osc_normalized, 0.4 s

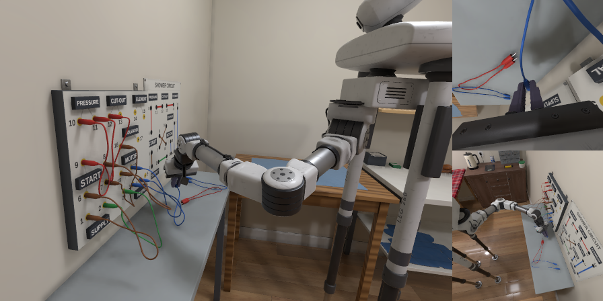R 798 -119 886, 29 -49 -82, 87 49 1, 11. Base. Camera 615 773 1247, 0 -97 -24, -100 -1 6

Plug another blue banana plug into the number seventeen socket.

[-0.492, 0.098, 0.269, -0.002, 0.012, 0.331, 1.00, 0.000, 0.000, 0.000]
